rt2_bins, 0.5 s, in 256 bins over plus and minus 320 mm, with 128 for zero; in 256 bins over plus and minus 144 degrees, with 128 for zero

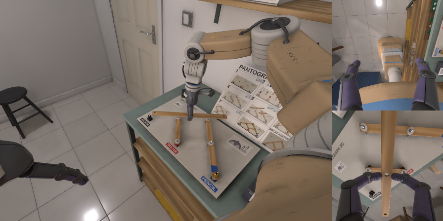R 414 -467 139, 0 0 -100, -71 70 0, 18, tips 0 -19 130, 0 15 131. L 285 48 350, -1 0 -100, 0 -100 0, 126, tips 0 75 146, 0 -74 147. Base. Head -40 42. Camera 84 -57 640, 56 -48 -67, -64 -77 0

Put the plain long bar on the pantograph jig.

0 128 128 128 128 128 128 249 128 128 128 128 128 128 128 128 128 128 128 128 0 128 128 128 128 128 128 147 128 128 128 128
